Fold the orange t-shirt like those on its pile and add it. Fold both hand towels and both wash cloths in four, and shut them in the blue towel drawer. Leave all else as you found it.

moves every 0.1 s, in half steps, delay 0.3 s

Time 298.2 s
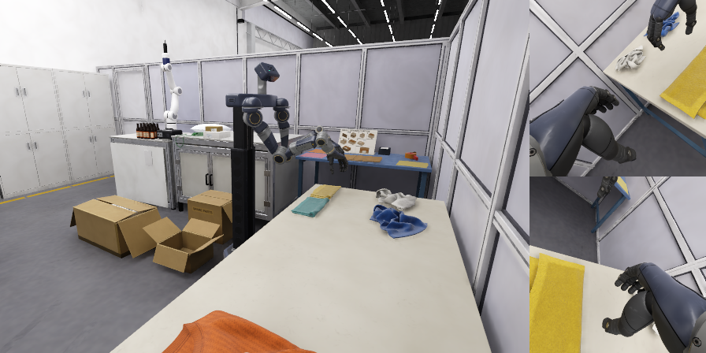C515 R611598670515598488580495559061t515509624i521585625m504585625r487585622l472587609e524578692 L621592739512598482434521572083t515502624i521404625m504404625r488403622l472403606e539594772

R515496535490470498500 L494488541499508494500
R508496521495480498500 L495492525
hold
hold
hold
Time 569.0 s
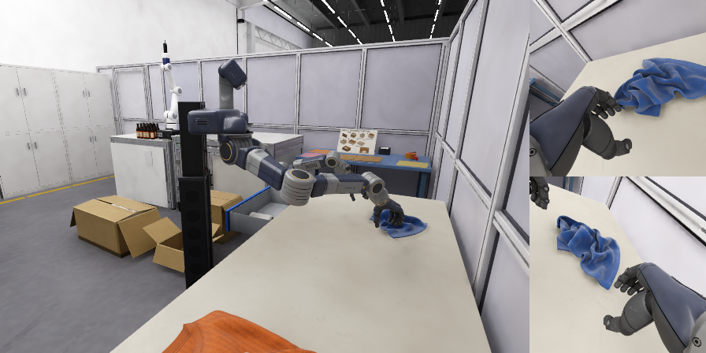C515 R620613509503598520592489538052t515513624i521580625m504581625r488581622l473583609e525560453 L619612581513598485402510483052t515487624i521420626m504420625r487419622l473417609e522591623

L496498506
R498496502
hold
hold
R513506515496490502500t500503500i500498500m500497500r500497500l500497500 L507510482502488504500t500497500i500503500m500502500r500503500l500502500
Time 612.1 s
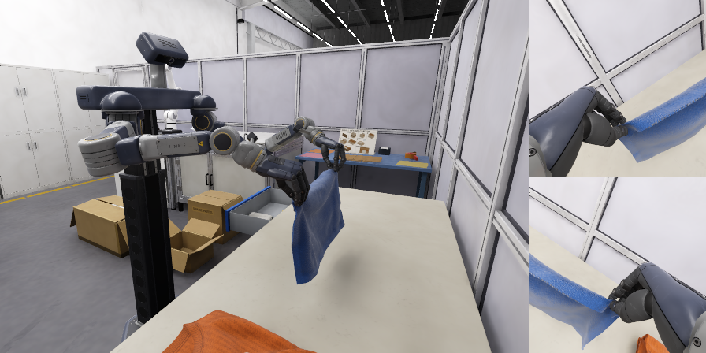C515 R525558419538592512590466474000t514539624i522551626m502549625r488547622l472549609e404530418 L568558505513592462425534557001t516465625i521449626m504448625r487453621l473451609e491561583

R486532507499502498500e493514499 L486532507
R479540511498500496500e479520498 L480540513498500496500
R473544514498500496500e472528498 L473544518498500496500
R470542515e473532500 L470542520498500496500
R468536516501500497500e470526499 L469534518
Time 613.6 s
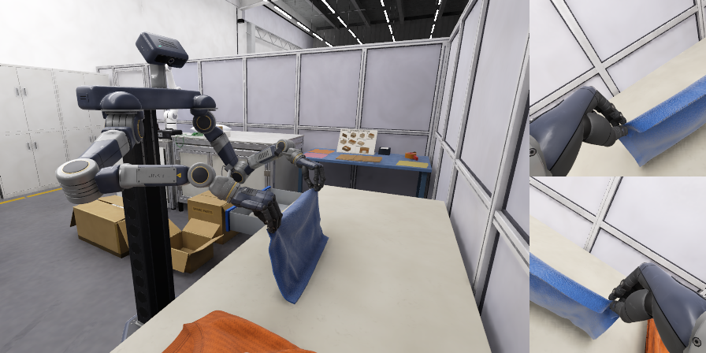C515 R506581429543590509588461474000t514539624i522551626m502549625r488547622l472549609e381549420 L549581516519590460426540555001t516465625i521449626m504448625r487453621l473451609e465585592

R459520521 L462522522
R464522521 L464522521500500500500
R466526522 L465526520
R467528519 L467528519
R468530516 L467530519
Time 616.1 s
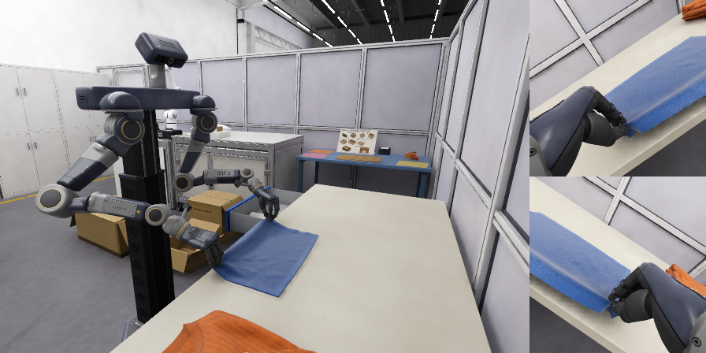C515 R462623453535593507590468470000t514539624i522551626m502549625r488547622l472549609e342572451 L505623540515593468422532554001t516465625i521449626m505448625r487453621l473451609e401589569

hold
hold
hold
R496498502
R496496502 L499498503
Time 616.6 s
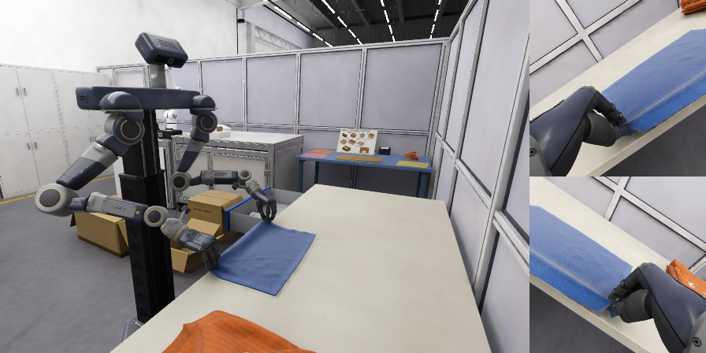C515 R460625454534594507590469469000t514539624i522551626m502549625r488547622l472549609e342572451 L504625541515594469422530554001t515465625i521449626m505448625r487453621l473451609e401588569

hold
L499498503
L499498503
hold
R491498505500500504500 L492498506502500504500
R478496514504500512500e495476473 L478496514505500509500
R474496515504500512500e497470468 L474496515505500511500
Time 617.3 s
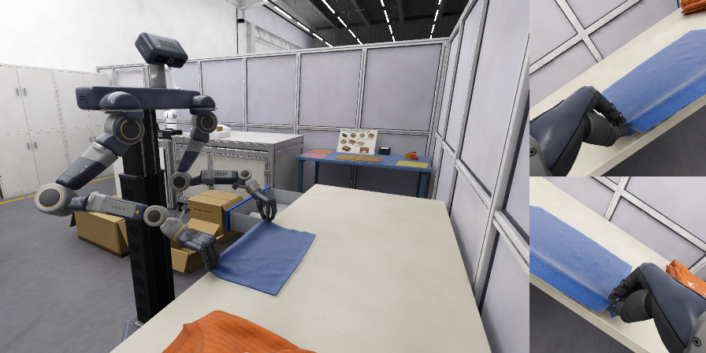C515 R460625454534594507590469470000t514540624i522551626m502549625r488547622l472549609e342572451 L504625541515594469422530554001t515465625i521449626m505448625r487453621l473451609e401588569

Re498484483 L485496510
hold
hold
hold
hold
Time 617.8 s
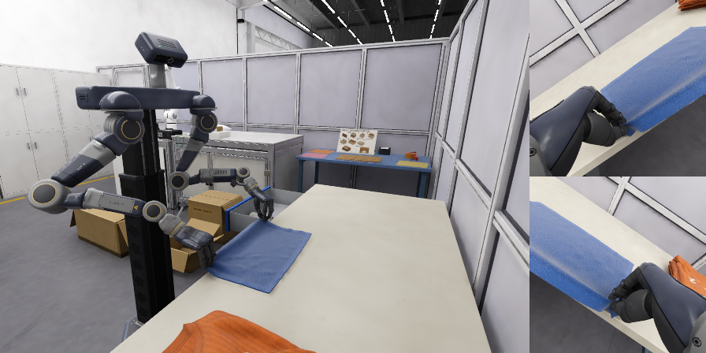C515 R456624456529595509592475469000t514539624i522551626m502549625r488547622l472549609e341568447 L499624543510595472420524555001t515465625i521449626m505448625r487453621l473451609e399588568

R496498502
Rt506535481 Lt505460480i498523489m500510495l499500500
Rt504522489i498487494m502498497r499508501l498507502 Lt503472488i499511495m500502498r499492502l497493502
Rt501496499i499509500m502515500r498519502l498517502 Lt500499498i500491500m500488500r499483502l497481502
Rt501477501i500524500m500526501r499529501l500528500 Lt500517499i500476499m500477500r499475501l500474500
Rt501474501i499525499m501521500 Lt500522499i500477499m500480500r500477499l501481499
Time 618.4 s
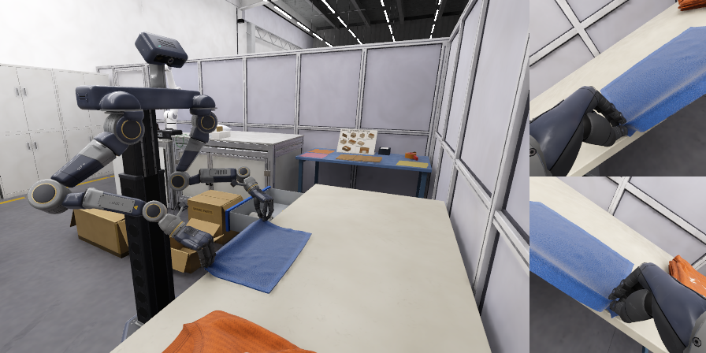C515 R456624456528595509592475469000t514539624i522551626m502549625r488547622l472550609e341568447 L500624543510595472420524555001t515465625i521449626m504448625r487453621l472451609e400588568

Ri499520499m501516500r502511498 Lt500521500i500480499m500484500r501486499
Rt500493500i499507499r501504498l502505499 Lt500508500i500492500m500493500r501493499l501493499
Rr501502499 Li500498500m500497500
Rm500501500 Lt500499500
Rr500501500l500501500
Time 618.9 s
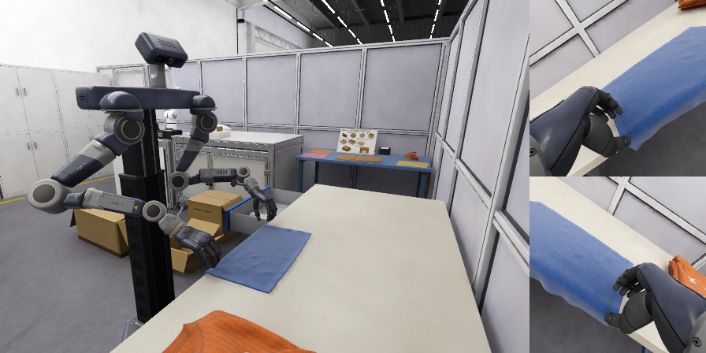C515 R456624456528595509592475469047t515515624i521578625m504576625r487576622l471578609e341567447 L500624543510596472420524555047t515485624i521422625m504423625r487424622l471424610e400588568

hold
hold
hold
hold
hold
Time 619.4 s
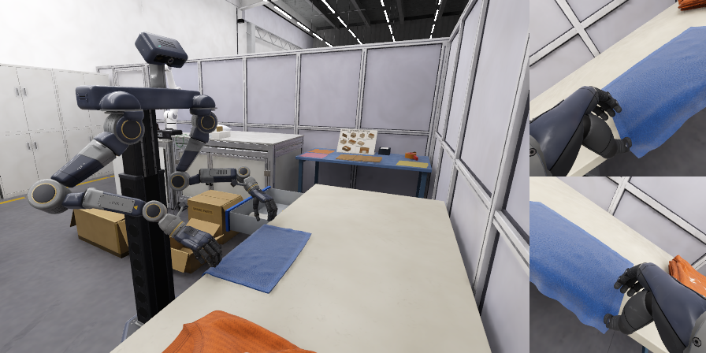C515 R456624456528595509592475469048t515516624i521578625m504578625r488578622l473580609e341567447 L500624543510596472420524555047t515485624i521422625m504422625r487422622l472420609e400588568

hold
hold
hold
hold
hold
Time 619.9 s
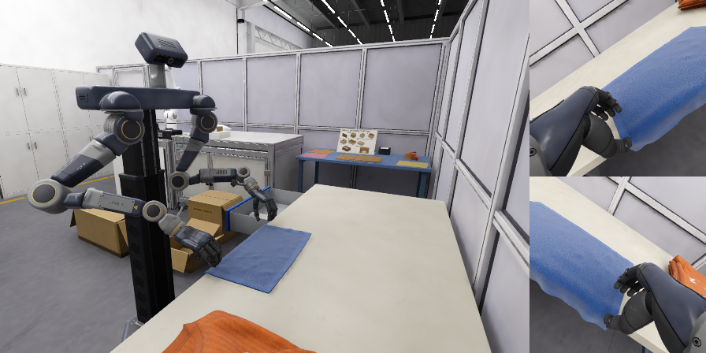C515 R456624456528595509592475469048t515516625i521578625m504578625r488578622l473580609e341567447 L500624543509596472420524555047t515484624i521422625m504422625r487422622l472420609e400588568

hold
hold
hold
hold
hold
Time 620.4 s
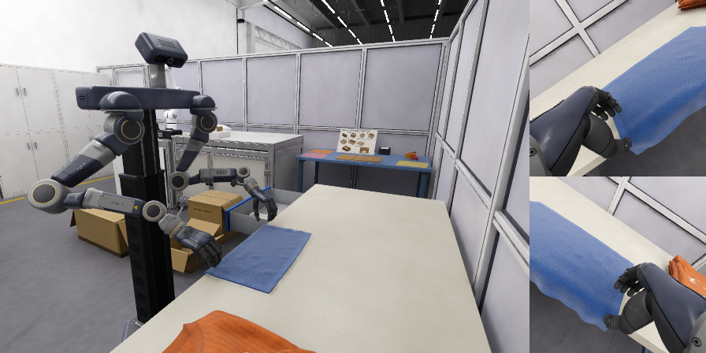C515 R456624456528595509592475469048t515516625i521578625m504578625r488578622l473580609e341567447 L500624543509596472420524555047t515484624i521422625m504422625r487422622l472420609e400588568

R487476491500502504500 L500478518503498501500
R477456478499504507500e491452460 L504456534506496504500
R487454471500504509500e503448449 L516452532507496505500
R504462464500502509500 L531462518507496505500
R526470458500502509500 L551472503508496507500
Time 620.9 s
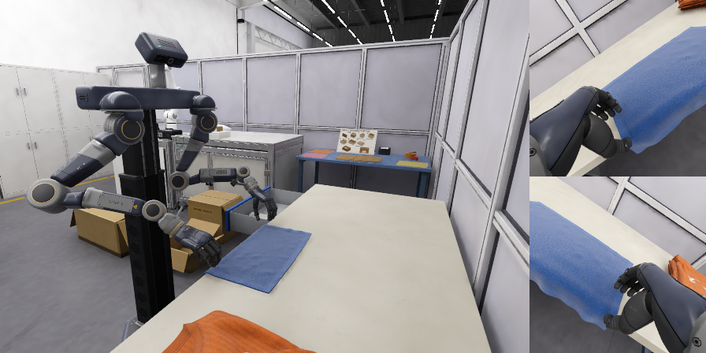C515 R454621454526596508592477468048t515516625i521578625m504578625r488578622l473580609e340562443 L500621546509596474419523555047t515484624i521422625m504422625r487422622l472420609e401588568

R543478453501502511500 L563480492508498507500
R551488458501504511500 L564490485506498508500
R551498463502504508500 L560498481504498507500
R550508466504502507500 L556508478504498507500
R547512469502502508500 L552512478505498506500
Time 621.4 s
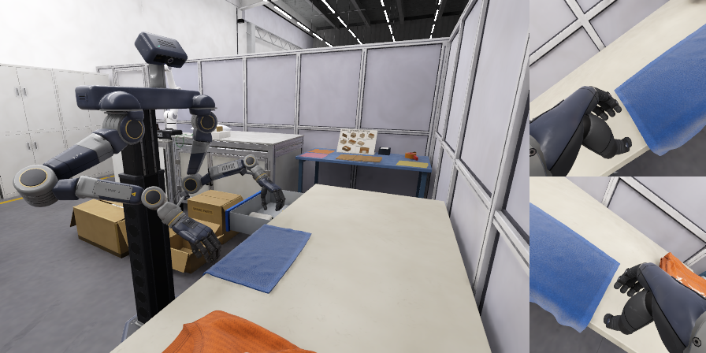C515 R459613442518598509593486466048t515516625i521578625m504578625r488578622l473580609e352552427 L512613548504598481416514553047t515484624i521422625m504422625r487422622l472420609e421595581

R531508482 L531508486
L510502497500498500500
hold
hold
hold
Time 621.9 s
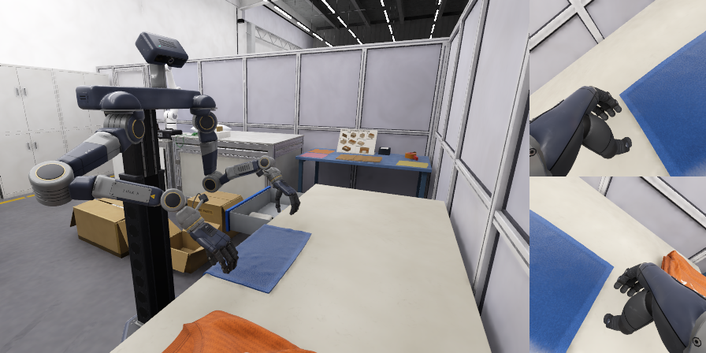C515 R471615435511599510593493464048t515516625i521578625m504578625r488578622l473580609e365550422 L524615543498599485415506553047t515484624i521422625m504422625r487422622l472420609e436594589

hold
R503500501 L500502500
R501500502 L500502500
hold
hold
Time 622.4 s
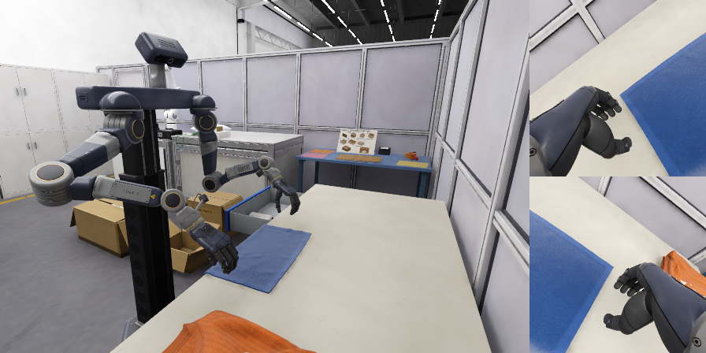C515 R470615435512599510593493463048t515516625i521578625m504578625r488578622l473580609e365550422 L524615543499599485415507552047t515484624i521422625m504422625r487422622l472420609e435594588

hold
hold
R515510530502498504500e530510498 L481510480501498502500
R532520558503496505500e553526502 L464520460503496505500
R533530555503496505500e553530507 L464530460503496505500
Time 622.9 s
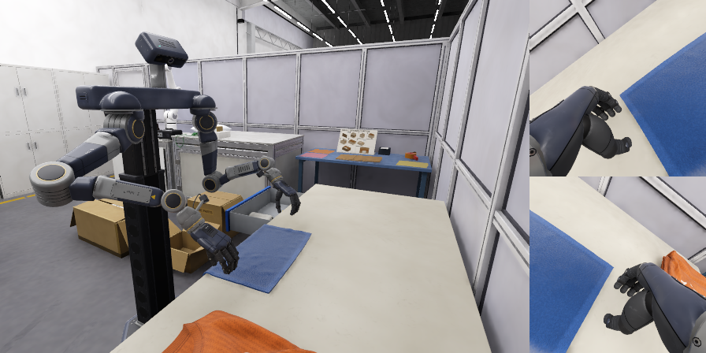C515 R470615435512599510593493463048t515516625i521578625m504578625r488578622l473580609e365550422 L524615543499599485415507552047t515484624i521422625m504422625r487422622l472420609e435594588

R522538538503496505500e540526509 L476538474503496505500
R508548521e524526512 L486550487
R502552508e512526514 L494554496
R499538503 L498538501
R499520503 L499520503
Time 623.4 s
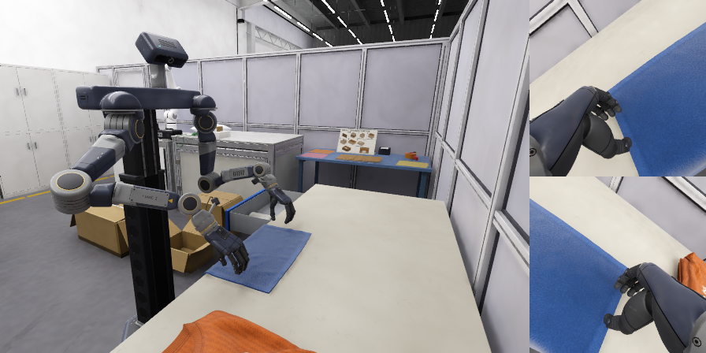C515 R477625446506599513594498467048t515516625i521578625m504578625r488578622l473580609e375557424 L517625534495599487413502549047t515484624i521422625m504422625r487422622l472420609e430595586

R498512501 L499512503
R498510501 L499510503
L499510503
R498508501499500503500
Lt499499500m500500501
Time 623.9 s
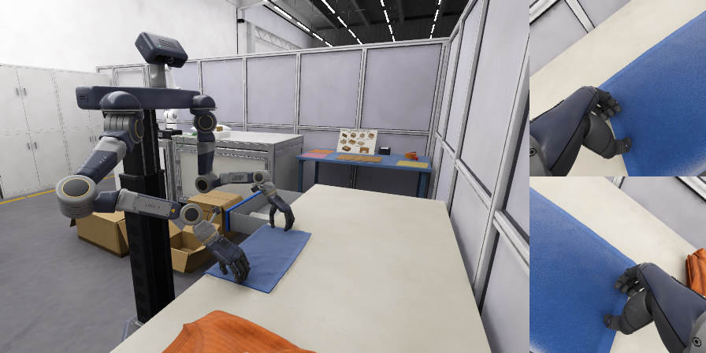C515 R477630446507599513594497467048t515516624i521578625m504578625r488578621l473580609e376560426 L517630534495599486413503549047t515485624i521422625m504422625r487422622l472420609e428595585

hold
R498508501t499504500i500496500m500496501r500496500l500496500 Lt499495500i500504500m500503501r500504500l500504500
Rt499505500r500495500l500495500 L498510501501500502500i500505500m500504500r500505500l500505500
Ri500496500m500496500r500495500l500495500 Li500505500m500504500r500505500l500505500
Rt500505500i500496500m500495500r500495500l500495500 L496510502t500496500i500505500m500504500r500505500l500505500
Rt500505500i500496500r500495500l500495500 Li500505500m500504501r500505500l500505500
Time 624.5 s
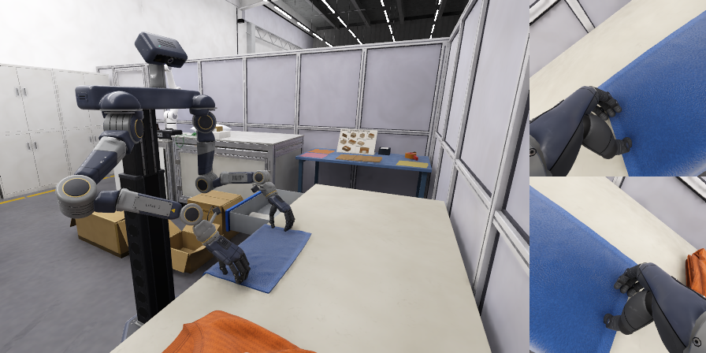C515 R477630446507599512594498467046t515516624i521576625m504577625r488576622l473578609e376560425 L517630534495599487413503549045t515484624i521424625m504423625r487424622l472422609e428595586

Ri500496501m500496501r500495500l500495500 Lt500496500i500505500r500505500l500505500
Rt500505500i500496501m500496501r500495500l500495500 Lt499496500i500505500m500504501r500505500l500505500
Rt500505500i500495500m500496501r500495500l500495500 Lt499495500i500505500m499504500r500505500l500505500
Rt499506499i500493499m500496500r500495500l500495500 Li500505500m499504500r500505500l500505500
Rt499506499i500493499m500496500r500495500l500495500 Lt500495500i500505500m500504501r500505500l500505500
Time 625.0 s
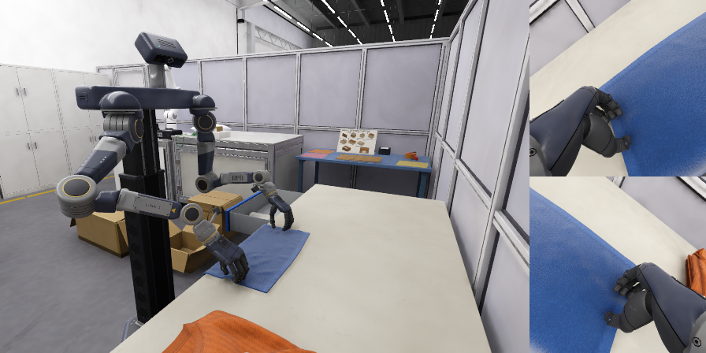C515 R477630446507599512594498467036t515520625i521570626m504571625r488569622l472570609e376560425 L517630534495599487413502549036t516481624i521431625m505429625r487432622l472430609e428595586

Rt499506500m500496501r500495500l500495500 Lt500495500i500506500m500504501r500506500l500505500
Ri500496500m500496501r500495500l500495500 Lt500494500i500506500m500504501r500506500l500505500
Rt500504500i500496500m500496501r500495500l500495500 Lt499494500i500506500m500504501r500506500l500505500
Rt500506500i500496501m500496501r500495500l500495500 Lt499494500i500506500m500504501r500506500l500505500
Ri500495500m500496500r500495500l500495500 Lt499494500i500507500m500504501r500506500l500505500
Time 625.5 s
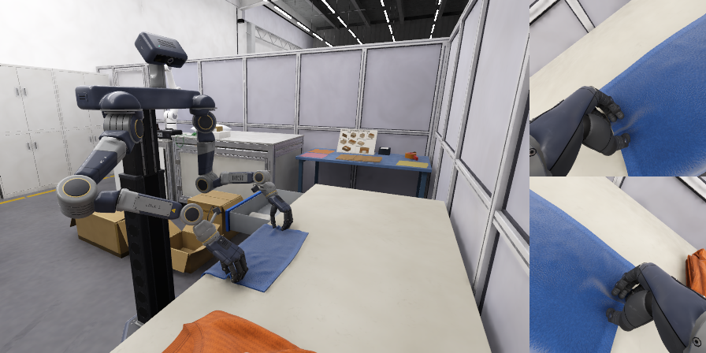C515 R477631446507599512594498467021t515527624i521562625m504563625r488562622l472562609e376560425 L517630534495599487413502549024t516477625i521439626m504435625r487440622l472438609e428595586

Rt500506500i500494500m500496501r500495500l500495500 Lt499494499i500507499m500504500r500506500l500505500
Rt500506500i500493500m500496501r500495500l500495500 Lt500493500i500508499m500504501r500506500l500506500
Rt499506500i500494500m500496501r500495500l500494500 Lt500493499i500508498m500504500l500506500
Rt499507499i500492498m500496500r500494500 Lt500498499m500504500
Rt499504499m500495500r500495500 Li500503499m500505500
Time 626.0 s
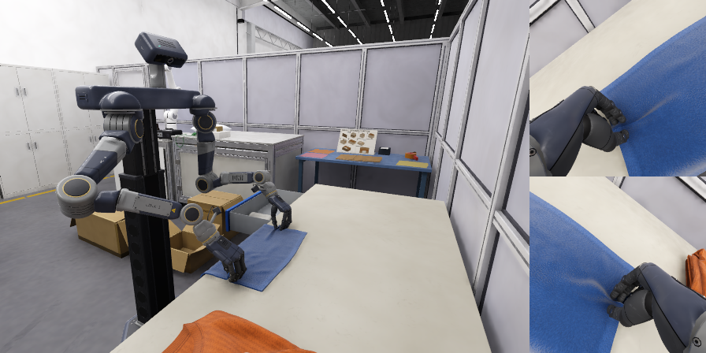C515 R477630446507599512594498467009t516532625i521555626m504556625r488554622l472554609e376560425 L517630534495599487413502549011t515471625i521446626m504442625r487449622l472445609e428595586

Rt500512496i500493497m500498499
Rt502526490i499486494m500495497 Lt500489498i499505498m500500499
Rt504539482i498479490m500493495 Lt502474492i498512495m500503498
Rt504541479i496477489m500491495 Lt504461484i498518491m500507496
Ri496477489 Lt505459481i498519490m500508496
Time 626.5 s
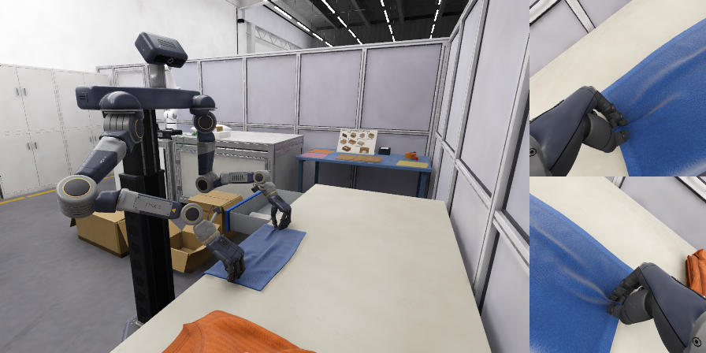C515 R477630446507599512594498467004t516533625i522551626m504553625r487548622l472549609e376560425 L518630534495599487413503549008t515472625i521451625m504447625r487453622l472451609e428595586

Li499519490m501508496
Ri497476488 Lt504461481i498521489m501508496
Lt504461481m501509496
hold
Lt504460481
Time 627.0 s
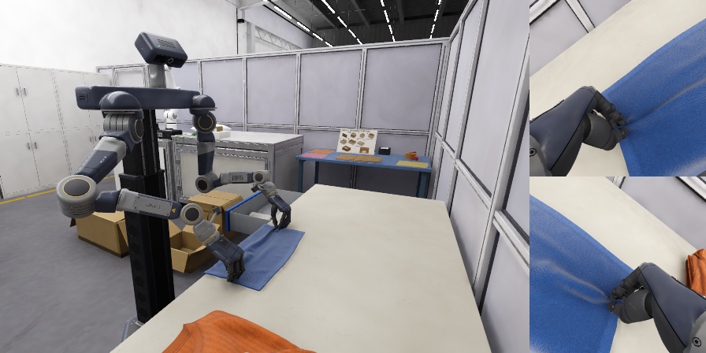C515 R477630446507599512594498467001t516537625i521552626m503552624r488547622l472549609e376560425 L517630535495599487413502549002t516467624i521452625m504447624r487453622l472451609e428595586

hold
Lm500510496
hold
Lt504460480
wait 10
R497486499 L498488501
R498462496 L499464503
R499444498 L501448502m502509495
R496440502 L499442503
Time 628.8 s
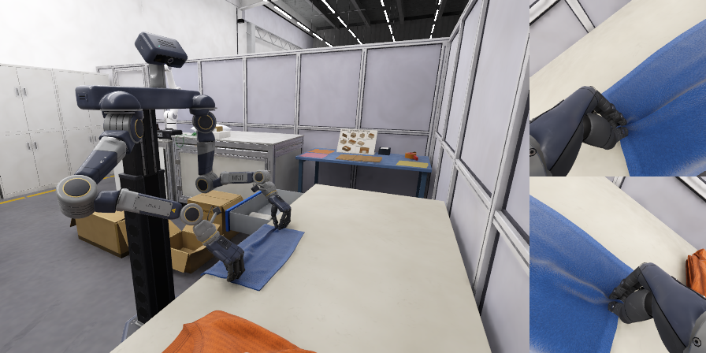C515 R477630447507599512594498467000t516537625i521552626m503552624r488547622l472549609e376559425 L517630535495599487413502549001t516467625i521452625m503449625r487453622l472451609e429595586

R496440502e500466482 L497440504
R496442502e504464482 L497442504
R496444502e499468485 L499444503
R495446503500502500500e498472487 L497446504500502500500
R491444505e496472488 L496444505
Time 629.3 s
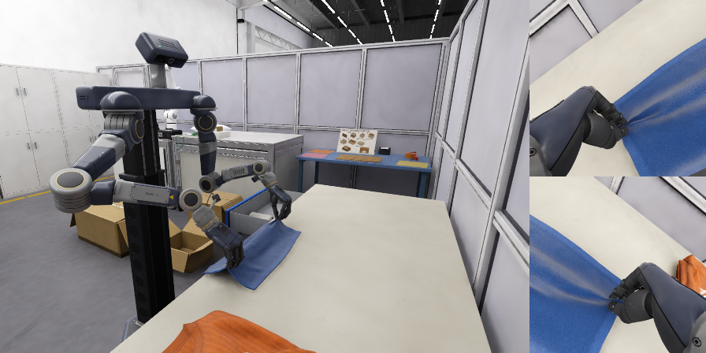C515 R477616446506599512594498467000t516537625i521552626m503552624r488547622l472549609e375551421 L517616535495599487413502549001t516466624i521451625m504449625r487453622l472451609e434595587

R488444506e495472489 L494444505500502500500
R486444507e493470490 L492444506
R486450507500502500500e494472492 L492450506
R489470505 L495470503
L496490502
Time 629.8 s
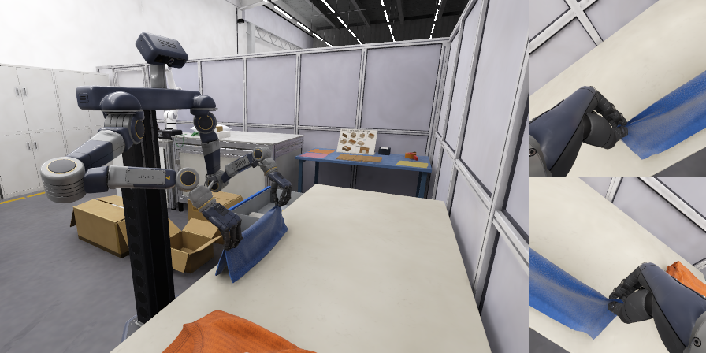C515 R475601447507599512594498466000t516537625i521552626m503552624r488547622l472549609e374544418 L516601536495599487414502550001t516466624i521451625m504449625r487453622l472451609e443593590

L499498503
hold
L499500503
R499498503
hold
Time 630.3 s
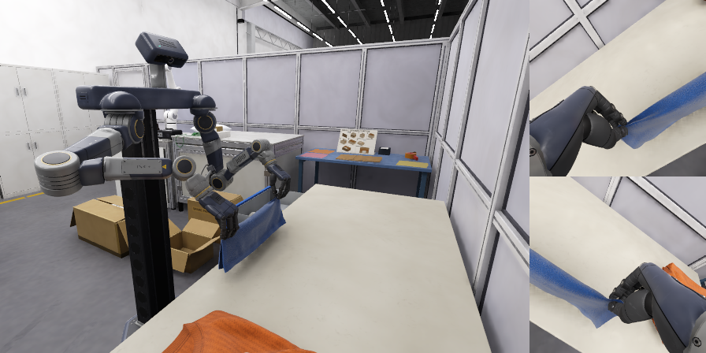C515 R473595447507599512594498465000t516537625i521552626m503552624r488547622l472549609e373541417 L516595536495599487414502550001t516466624i521451625m504449625r487453622l472451609e446593590

hold
hold
hold
hold
hold
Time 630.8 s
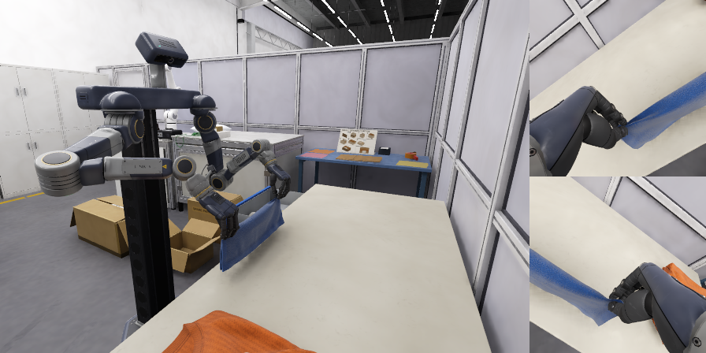C515 R473595447507599512594498465000t516537625i521552626m503552624r488547622l472549609e373541417 L516595536495599487414502550001t516466624i521451625m504449625r487453622l472451609e446593590

hold
hold
hold
hold
hold
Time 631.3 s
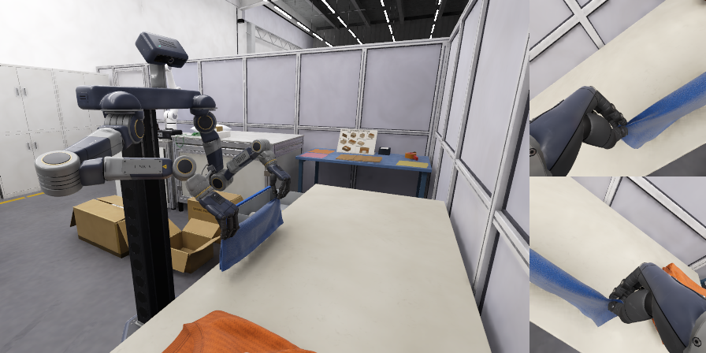C515 R473595447507599512594498465000t516537625i521552626m503552624r488547622l472549609e373541417 L516595536495599487414502550001t516466624i521451625m504449625r487453622l472451609e446593590

R475498513 L480498513500502500500
R452498525 L461498524
R443498529500502500500 L449498528500502500500
R444500531 L447498529500502500500
R446502530500502500500e459506512 L449502528
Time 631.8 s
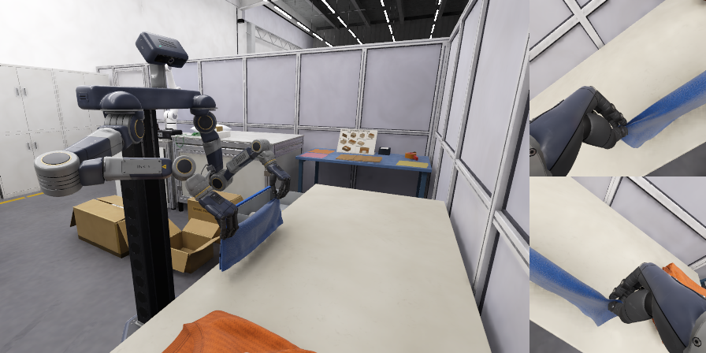C515 R470595449507599512594498465000t516537625i521552626m503552624r488547622l472549609e369542418 L513595538494599487414501551001t516466624i521451625m504449625r487453622l472451609e441594589

R444506531e455502514 L450508530
R442514532 L445516533
R444524531 L442524532
R456530525501500502500 L454530524
R474536515 L474538515501502502500e445484463
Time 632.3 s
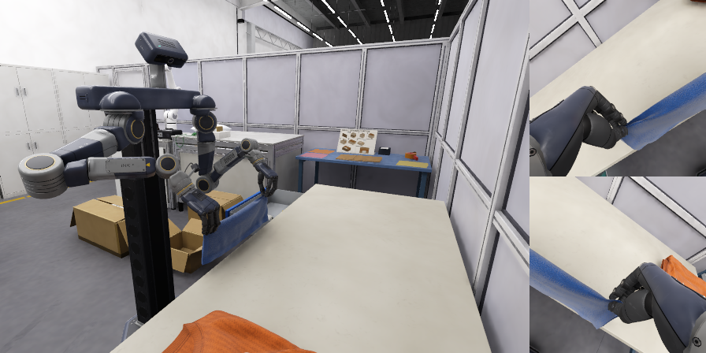C515 R455596457507599512593498463000t516537625i521552626m503552624r488547622l472549609e356545423 L499596545495599487414502552001t516466624i521451625m504449625r487453622l472451609e421595582

R499548503502500504500 L500548504503502505500
R517556494502500508500 L519554493504500507500
R531540486504500512500 L530542485505500509500
R539520480506500512500 L539522480505500511500
R547508474507500514500e569478467 L549508477507500514500
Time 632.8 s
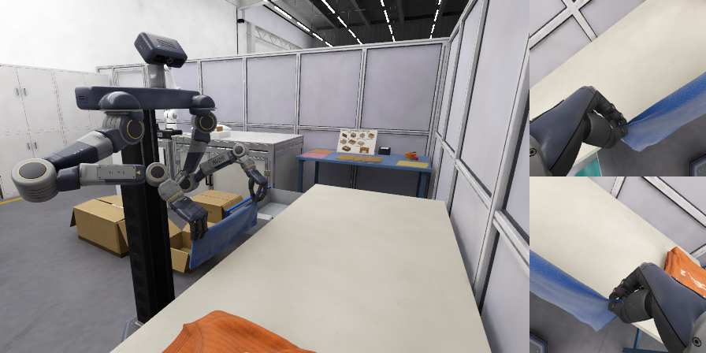C515 R448607461505599513593500463000t516537625i521552626m503552624r488547622l472549609e352551427 L492607549492599488415499552001t516466624i521451625m504449625r487453622l472451609e408592575

R554506470507500514500e576474468 L556504474507500514500
R559506470507500514500e578480476 L559506470507500514500
R559506470507500514500e577482483 L557508471507500514500
R554510470506500517500e577482488 L555512472506500517500
R551514472507500519500e576488495 L551516472507500519500
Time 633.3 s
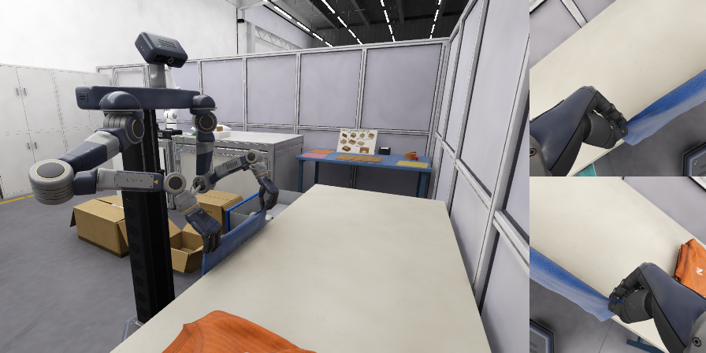C515 R460612454492598520592514464000t516537625i521552626m503552624r488547622l472549609e371547419 L505612542480598495416485552000t516466624i521451625m504449624r487453622l472451609e435595588

R551518472509500518500e575494502 L551518472509498518500
R552520474509500518500 L552520474509500518500
R551524472509500518500 L550524475507500519500
R549524473510500520500 L550524475508500521500
R549524473508500521500 L549524473510500520500
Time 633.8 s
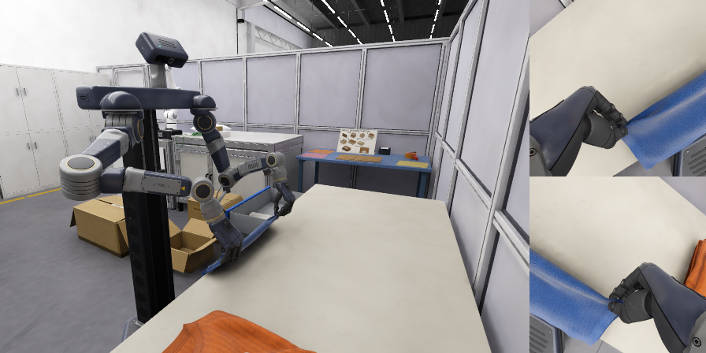C515 R475616446476593528588533466000t516537625i521552626m503552624r488547622l472549609e392544419 L519617534463593503420467550000t516465624i521451625m504449624r487453622l472451609e462586591

R549524473508500521500 L550524475510500520500
R545524475510500520500 L546524476510500520500
R542522476509502518500 L543522478509498518500
R528514484505502513500 L528514485506498512500
R510506493 L509504495
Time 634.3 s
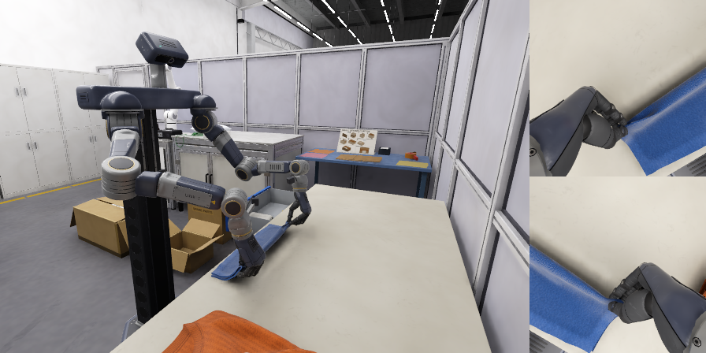C515 R489623439458583536580553471000t516537625i521552626m503552624r488547622l472549609e415546427 L533623527445583512429447546000t516465624i521451625m504449624r487453622l472451609e483572580

hold
hold
hold
hold
hold
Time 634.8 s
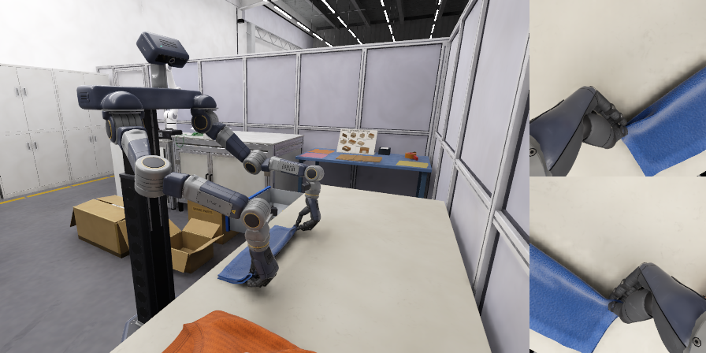C515 R494626436452578540575560472000t516537625i521552626m503552624r488547622l472549609e423547433 L537626524439578514433440543000t516465624i521451625m504450624r487453622l472451609e487566574

R497498499
hold
hold
hold
hold
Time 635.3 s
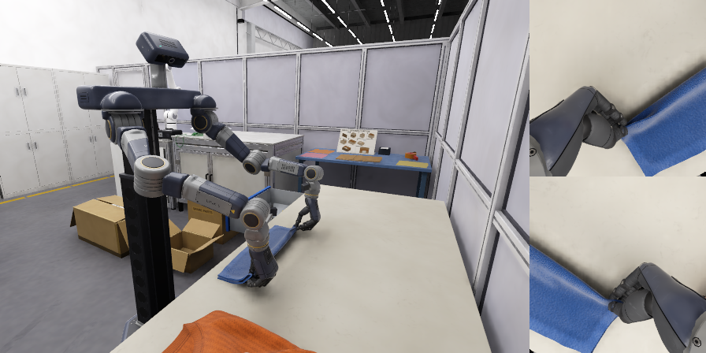C515 R494626436452578539575560472000t516537625i521552626m503552624r488547622l472549609e423547433 L538626524439578514433440543000t516465624i521451625m504450624r487453622l472451609e487566574

Rt504537481i498477489m502493497 Lt504462481i497521489m501508496
Rt502523490i499489495m501501499r499508501l498507501 L498498501499500498500t502475489i499508496m501499499r500492501l498493501
R498496501t500497499i500510500m501513501r499521501l498518502 Lt500499498i500488501m500484502r499479501l498482501
R498496501499500498500t499481500i500521500m500518501r499525501l500527500 L498498501t499516500i500477501m500479501r499471501l500475500
Rt499477500i500524499m500522501r500523500 L498498501499500498500t499522501i499478500m500483501r501480499
R496498502499500498500t499482501i500518499m500514501r501511499l502511498 L498496501i499481499m500487500r501490498
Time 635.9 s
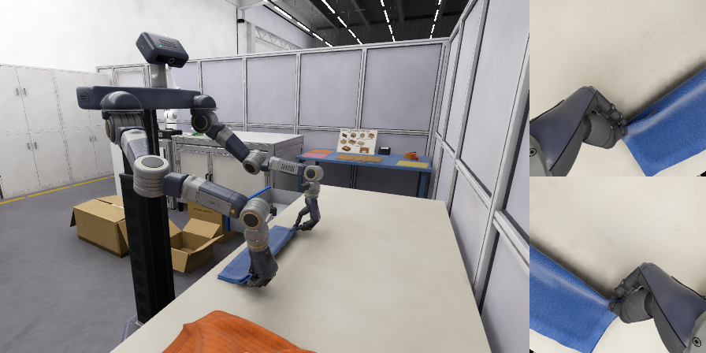C515 R494626436452579539575560472001t516537624i521553626m504554624r487551622l471553610e423547433 L538626524440579514432440543001t516464624i522449626m504447624r487448623l471447610e487566574

Rt500494500i500507499l502504499 Lt500507500i499492499m500494500l501494499
R498496501m500501500r501501499 L498496501i500498499
R498496501499500498500i500499500 L498496501499500498500
Rl500501500
R498498501 L498498501499500498500
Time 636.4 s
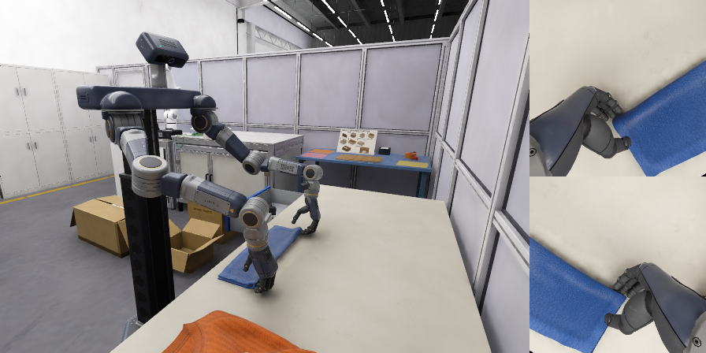C515 R494625436453579539576559471046t515517625i521577625m504577626r487576622l472578609e423546432 L538625524440579514432441544045t515483624i521423625m504424625r487424621l472423609e487566574

R498498501499500498500
R498496501 L498498501
L498498501499500498500
hold
hold
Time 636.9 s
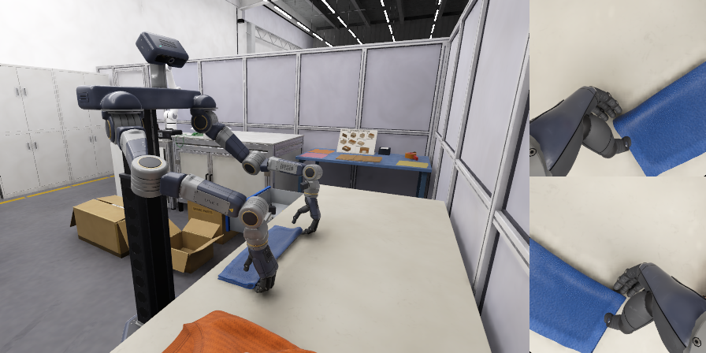C515 R494625436454580538577557471044t515517624i521577625m504576625r488577622l473579609e422546432 L538625524441580513431442544044t515483624i521424625m504424625r487424621l472421609e487567575

hold
hold
hold
R497498504 L496496500
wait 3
R511470486495500491500e497482490 L518472500495500491500t500508500i500492500m500492500r500491500l501495500
